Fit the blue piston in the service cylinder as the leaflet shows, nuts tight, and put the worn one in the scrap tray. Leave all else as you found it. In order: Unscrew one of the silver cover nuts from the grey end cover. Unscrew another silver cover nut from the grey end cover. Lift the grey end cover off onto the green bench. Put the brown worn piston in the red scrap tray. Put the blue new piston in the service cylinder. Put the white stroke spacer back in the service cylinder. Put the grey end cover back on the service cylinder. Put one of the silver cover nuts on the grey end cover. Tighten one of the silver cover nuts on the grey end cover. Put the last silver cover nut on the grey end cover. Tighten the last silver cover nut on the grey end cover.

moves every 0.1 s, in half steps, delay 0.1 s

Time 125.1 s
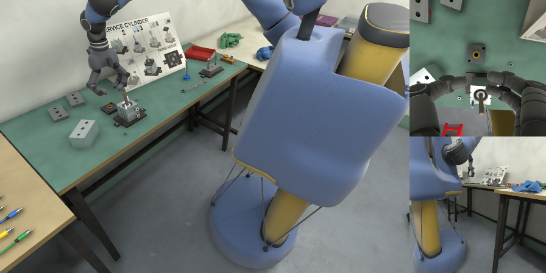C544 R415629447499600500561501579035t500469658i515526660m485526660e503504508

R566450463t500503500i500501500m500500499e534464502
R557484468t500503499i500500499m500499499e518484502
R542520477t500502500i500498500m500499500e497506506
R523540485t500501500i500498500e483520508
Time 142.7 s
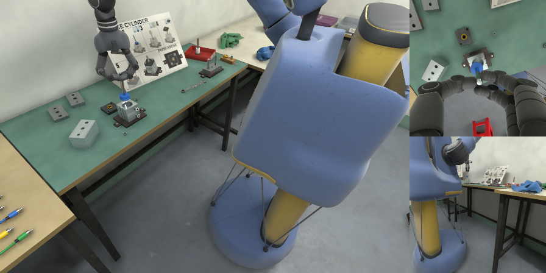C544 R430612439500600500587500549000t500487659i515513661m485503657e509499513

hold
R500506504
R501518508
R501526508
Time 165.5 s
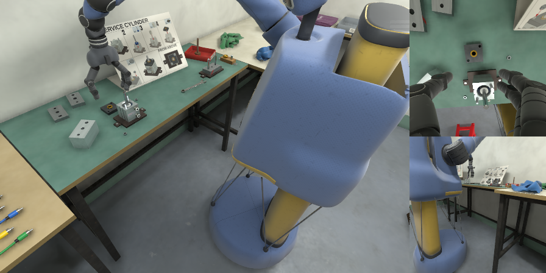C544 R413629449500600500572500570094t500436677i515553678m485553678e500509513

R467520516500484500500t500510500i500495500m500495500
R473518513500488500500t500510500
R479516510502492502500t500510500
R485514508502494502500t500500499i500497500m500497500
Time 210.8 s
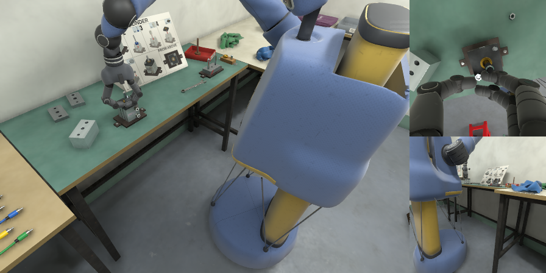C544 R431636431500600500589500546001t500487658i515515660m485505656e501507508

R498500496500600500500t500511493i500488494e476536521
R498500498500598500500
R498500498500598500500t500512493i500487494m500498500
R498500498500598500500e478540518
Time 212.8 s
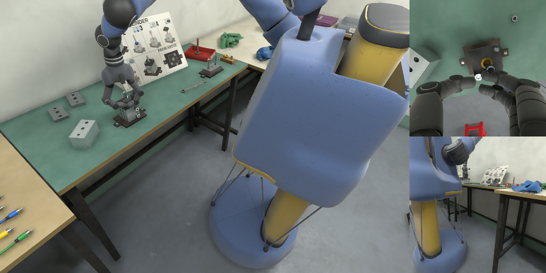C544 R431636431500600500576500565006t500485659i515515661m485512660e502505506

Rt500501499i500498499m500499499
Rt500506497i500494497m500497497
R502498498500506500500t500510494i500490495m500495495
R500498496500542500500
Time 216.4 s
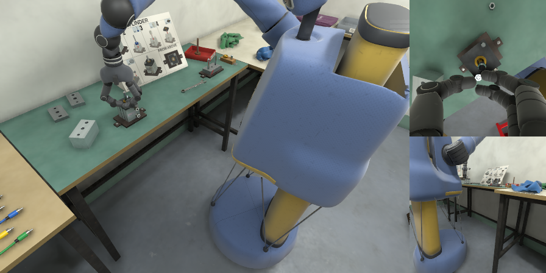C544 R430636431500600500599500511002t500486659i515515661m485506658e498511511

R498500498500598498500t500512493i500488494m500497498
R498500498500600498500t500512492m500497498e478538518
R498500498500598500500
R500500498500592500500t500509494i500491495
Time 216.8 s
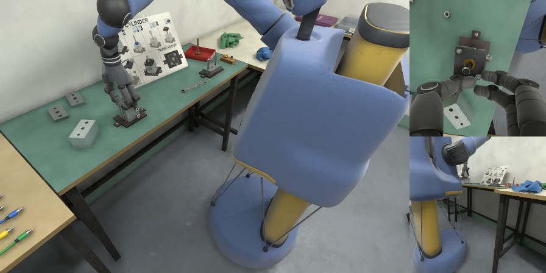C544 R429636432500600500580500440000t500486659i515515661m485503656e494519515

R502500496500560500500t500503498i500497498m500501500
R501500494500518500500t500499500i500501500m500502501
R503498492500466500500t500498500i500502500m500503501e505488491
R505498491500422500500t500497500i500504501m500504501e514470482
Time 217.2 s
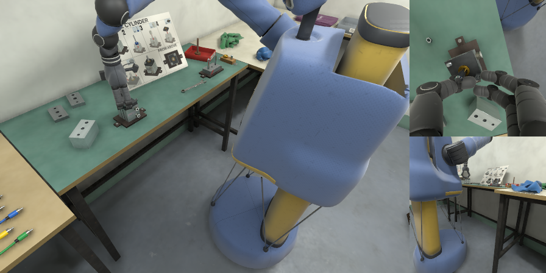C544 R428636432500600500547500412001t500485659i515514661m485503655e491524518

R507498491500404500500t500496499i500505500m500505500
R506498495500402500500t500497500i500502500m500506501
R506498497500402500500t500499500m500509502
R506496499500402502500i500499499m500508503e520464480
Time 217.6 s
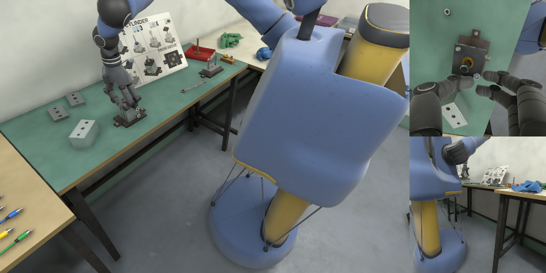C544 R429636431500600500591500460010t500481659i515519661m485508656e495517514

R506496501500402502500m500506503
R508496499500402500500t500506499i500495499m500498502
R506500501500402500500t500506500i500495500
R504500504500408500500t500506500i500495500e522468478
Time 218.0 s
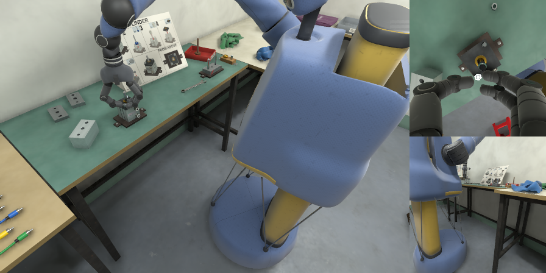C544 R431636431500600500594500533011t500482659i515517660m485515660e499509509

R504498500500444500500t500504500i500495500m500495500
R504498498500480502500t500499499i500499499m500495500
Rt500500499i500498499m500501500
Rt500504497i500495497m500499498
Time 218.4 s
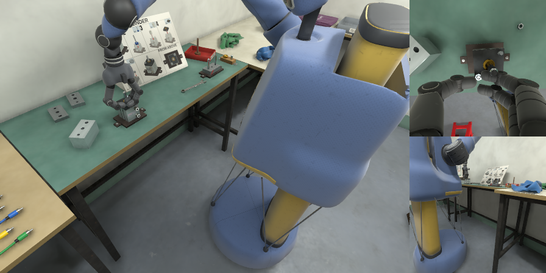C544 R431636431500600500570500571003t500486659i515515661m485509660e503504505

R500498498500508500500t500509495i500491496m500496497
R500498496500542500500t500512493i500489494m500492495
R497500494500578498500
R498500496498596498500t500512493i500487494
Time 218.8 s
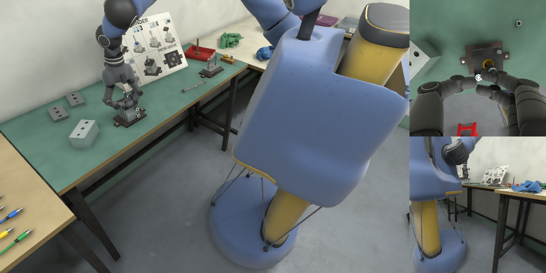C544 R431636431499600500580500561001t500487659i515515661m485506657e502505507

R498500496500598500500m500498500e477538525
R498500496500598500500
R498500496500598500500i500487493
R498502498500600500500e478538518
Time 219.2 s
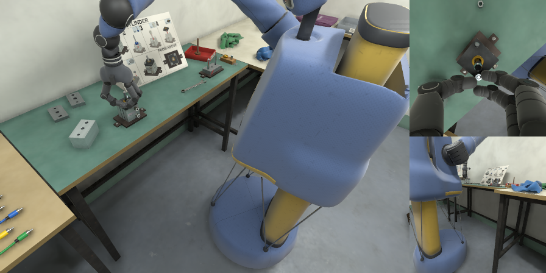C544 R429636431500600500600500492000t500487659i515515661m485502656e497513512

R500502498500598500500
R500502498500598500500
R500502498500592500500t500509494i500490495e482536516
R502502498500560500500t500503498i500496498e492514505
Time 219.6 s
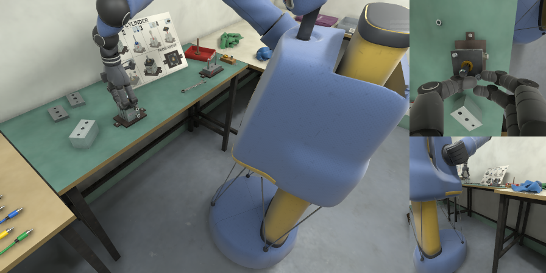C544 R428636432500600500567500426000t500487659i515514661m485502656e493521516

R503500494500518500500t500499500i500501500m500501500e502494496
R505500491500466500500t500498500i500502500m500503500
R505498491500422500500t500497500i500505500m500504500e514472482
R505498493500404500500t500496499i500506500m500505500e518466478
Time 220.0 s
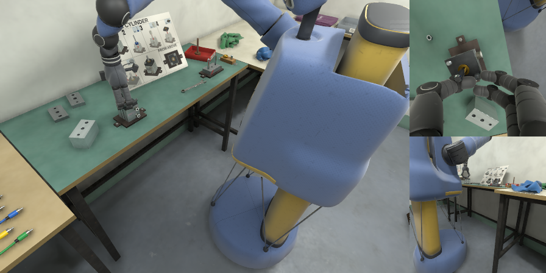C544 R428636432500600500556500417001t500485659i515515661m485502656e493520516

R508498495500400500500t500496499i500503499m500510502
R508498497500402500500t500498499i500500499m500510503
R506498499500402500500m500509504
R506496499500402500500t500501500i500498500e521464476
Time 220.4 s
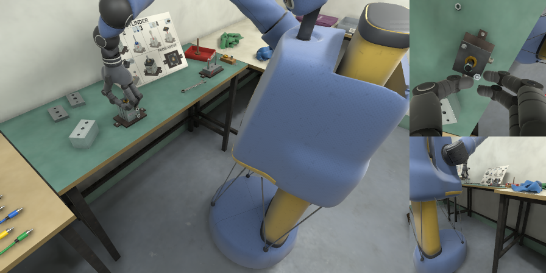C544 R430636431500600500597500478012t500481659i515519660m485511657e497513511

R506496499500402502500t500506500i500496500m500498502
R506498499500402502500i500495500m500496501
R506500501500408500500t500505500i500495500m500495500
R504498502500444500500t500504500i500498500m500495500
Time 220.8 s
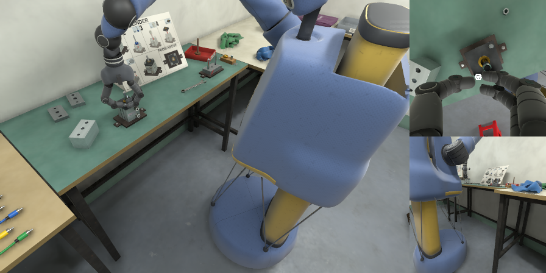C544 R431636431500600500586500551007t500485658i515515660m485514660e502505506

Rt500498500i500500499m500495500
R500500500500498500500t500501498i500497498m500499499
Rt500505496i500494497m500497497
R502498498t500511494i500490495m500493495
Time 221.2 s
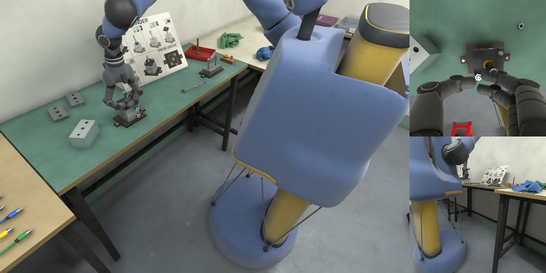C544 R431636431500600500570500571003t500486658i515514660m485509660e503502504

R502496498500508500500t500510495i500490496m500494497
R500498496500542500500e491514509
R500498496500578500500t500511493i500488494m500498499
R500498496500596500500
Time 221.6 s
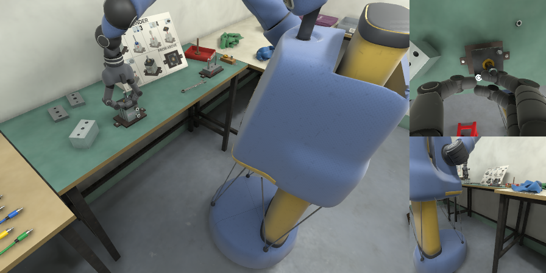C544 R431636431500600500580500561000t500487659i515515661m485503656e503503505

R498500496500600500500t500512492i500486493m500497499e473538525
R498500496500600500500
R498500496500600500500
R498500498498598500500e478540522
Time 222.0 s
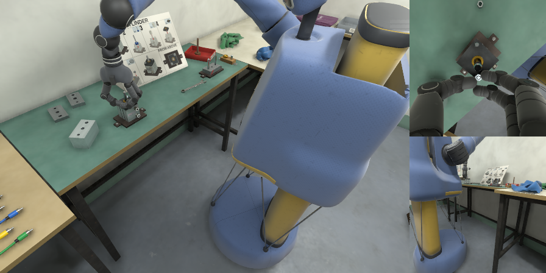C544 R429636431500600500600500491000t500487659i515515661m485501656e498511510

R498500498498600500500
R500500498500598500500
R500500498500592498500t500510494i500490495e479536514
R502500496500560500500t500503498i500497498m500499500
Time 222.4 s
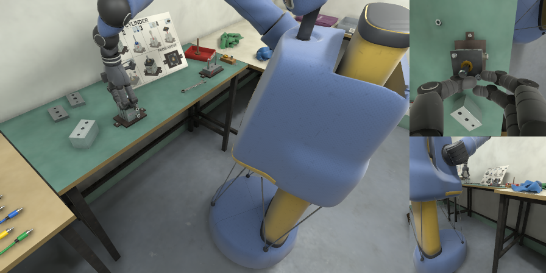C544 R428636432500600500567500426000t500487659i515514661m485501656e494519516

R501500494500518500500t500499500i500501500m500501500
R503500492500466500500t500498500i500503500m500502500
R505498491502422500500t500497500i500505500m500504500
R507496493502404500500t500496500i500505500m500505500e516466478
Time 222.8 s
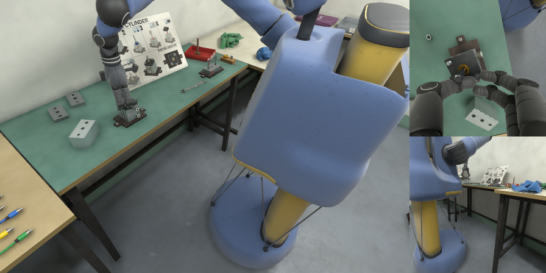C544 R428636432500600500556500417000t500485659i515515661m485501656e493520516

R508498495500402500500t500496499m500511502e518466480
R506498497500404500500t500498499i500500499m500511503e518468482
R506498499500402500500m500509503
R508496499500402500500m500506502
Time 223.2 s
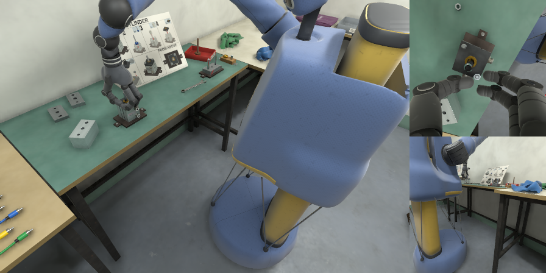C544 R430636431500600500597500477012t500481659i515519661m485511657e497512511

R508498501500402500500t500506500i500496500m500498502e522466480
R506498501500400500500i500495500e523466475
R504498500500406500500
R504500500500444502500t500499500i500495500m500495500
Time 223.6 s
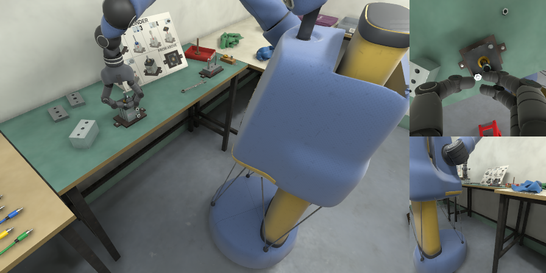C544 R431636431500600500586499551008t500485659i515516660m485513660e502504505

Ri500499500m500495500
R500498500498498500500t500499500i500499499m500500499
Rt500505498i500496498m500498498
Rt500510495i500492496m500495496
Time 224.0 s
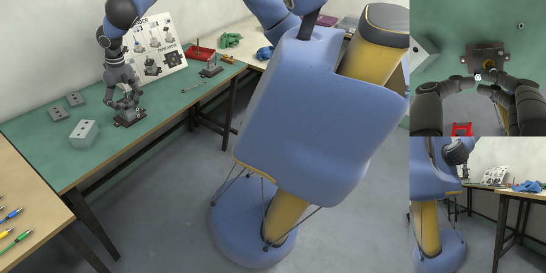C544 R431637431500600500571500571005t500484659i515514661m485509660e504502504

R502498496500508500500t500512493i500490495m500492496
R500498496500542500500t500509495i500492496m500496498
R498498496500578500500t500507496m500499500e480528516
R498500496500596500500t500507495i500490495
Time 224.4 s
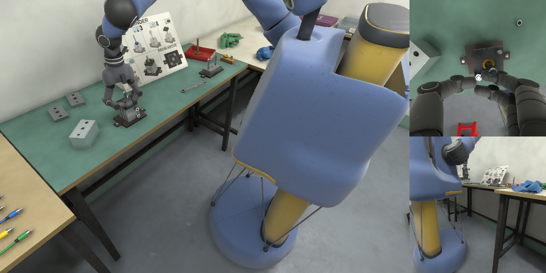C544 R431636431500600500579500561000t500487659i515515661m485503656e503504506

R498500496500598500500t500509494m500499500
R498500496500598498500t500510494i500489494m500498499e474538521
R498500498500598498500t500511493i500488494m500497499
R498500498500598500500
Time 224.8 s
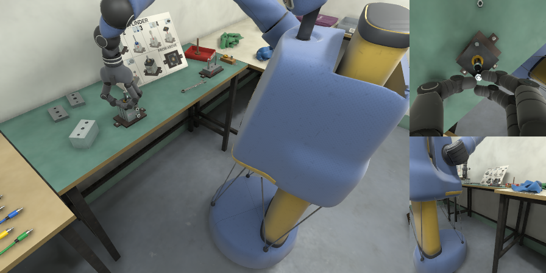C544 R429636431500600500600500491000t500487659i515515661m485503656e498511510

R498500498500598500500t500512493i500487493m500498499e478540522
R500500500500598500500
R500500500500590500500t500509495i500490495
R502500498500560500500t500503498i500497498m500499500e487524511
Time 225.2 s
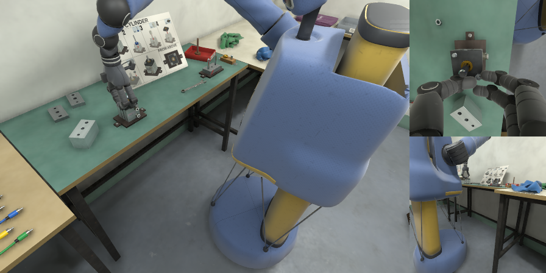C544 R428636432500600500567500426000t500487659i515514661m485501656e494519515

R504500496500518500500t500499500i500501500m500501500
R505500493500466500500t500498500i500502500m500503500
R507498491500422500500t500497500i500504500m500504500e512476483
R507498493502402500500t500496499i500505500m500505500e518466476
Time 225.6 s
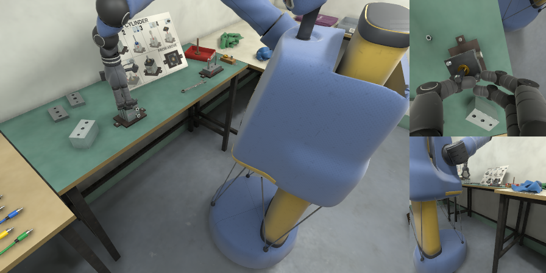C544 R428636432500600500556500417001t500485659i515515661m485502656e493521517

R505498493502400500500t500496499m500510502e516468478
R506496495500402500500i500500499m500511503
R506498499500402500500t500499500m500509503e520466482
R506498501500402500500t500501500m500505502
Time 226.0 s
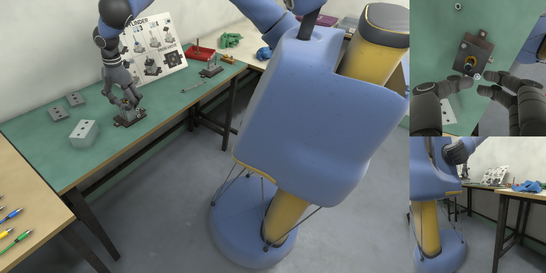C544 R430636430500600500597500477012t500481658i515519661m485511657e497513511

R508496501500400500500t500506500i500496500m500498502
R506498501500400500500t500506500i500495500
R504500502500410500500t500505500i500495500m500496501e520470478
R504500500500446502500t500504500i500495500m500495500
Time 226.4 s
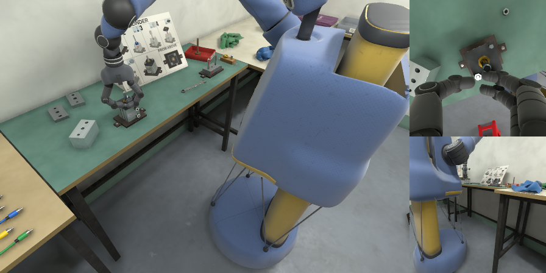C544 R431636431500600500586500551007t500485658i515515660m485514660e501505506

R502498500500482502500t500499500i500499499m500495500
Rt500500499i500498499m500499500
R502498498t500504497i500495497m500498498
R502498498498508500500t500507496i500494497m500497497
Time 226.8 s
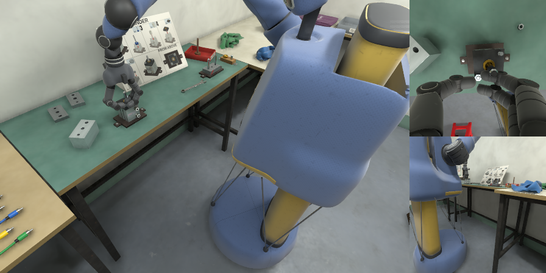C544 R431637432500600500571500571004t500485659i515514661m485509660e504502504

R500498496498542500500t500505497i500495497m500498498
R497498494500578500500t500506497i500494497m500498499
R497498494500594498500t500507496i500493496e476536519
R497498494500598498500t500508495i500492496m500498499
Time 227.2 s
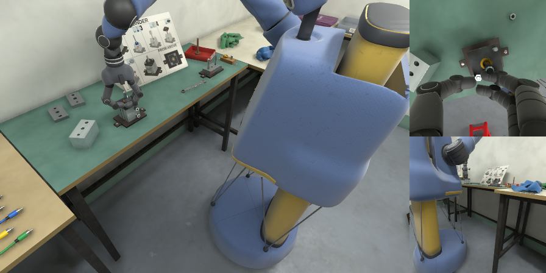C544 R431637431500600500589500546003t500486659i515515661m485507658e501506507

R498500496500598500500t500509494i500491495m500497498
R498500496500598500500t500510493i500490494m500497498e476538523
R498500496500598500500t500511493i500489494m500497498
R498500496500598500500
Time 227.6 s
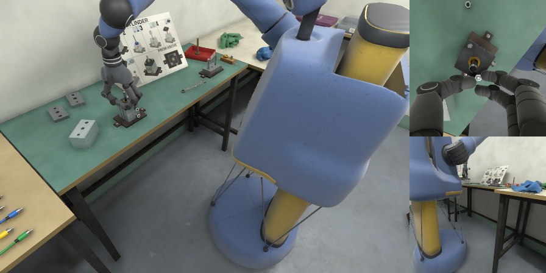C544 R429637431500600500596500473001t500486659i515515661m485504656e497513512

R498500498500598500500e478540520
R500500498500592500500t500508495i500491496
R500500496500560500500t500503498i500497498
R501498494500518500500t500499500i500501500m500501500
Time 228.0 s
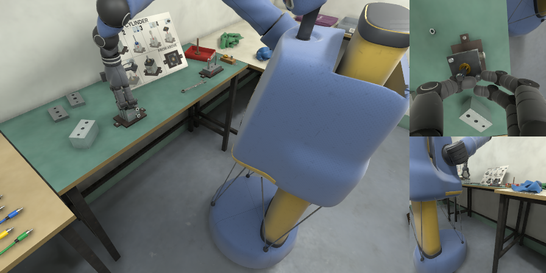C544 R428636432500600500554500416000t500486659i515514661m485503655e493521517

R503498492500464500500t500498500i500503500m500503501e505488489
R505498491500422500500t500497500i500504501m500505501e512472481
R507498493502404500500t500496499i500504500m500505500e516466478
R506498495500402500500t500497500i500501500m500509502e516468480
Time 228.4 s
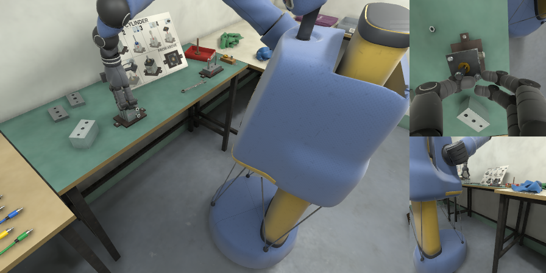C544 R429636431500600500570500428005t500484659i515516661m485505656e494519515

R506496497500402500500t500499500m500509503
R506496499500402500500
R508498499500402500500m500504503
R508498501500402500500t500506500i500495500m500498502e522466480
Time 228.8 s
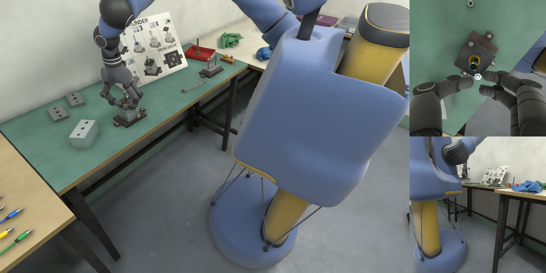C544 R430636431500600500600500497013t500481659i515518661m485514658e498511510

R506498501500400502500i500494499m500496501e523464475
R504498502500410502500t500506500i500494499m500495500
R504500502500444500500t500504500i500499500m500495500
R502500500t500499499i500499499m500495500
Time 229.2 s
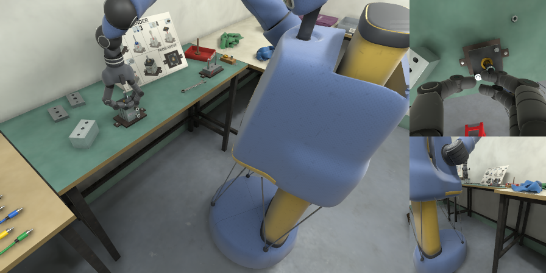C544 R431636431500600500576500565005t500486659i515514661m485512660e503503505

Rt500502498i500497498m500499499
Rt500506495i500493496m500497497
R500498498500508500500t500511493i500490495m500495495
R500498496500540500500t500512493i500489495m500494496
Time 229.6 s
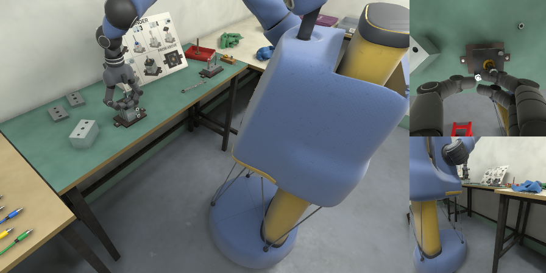C544 R431637431500600500571500571003t500486659i515514660m485508659e503503504

R498498496500578500500m500495498e480530520
R498500496500594500500t500512493i500487494
R498500496500598500500m500498500
R498500496498596500500m500498500e476538523
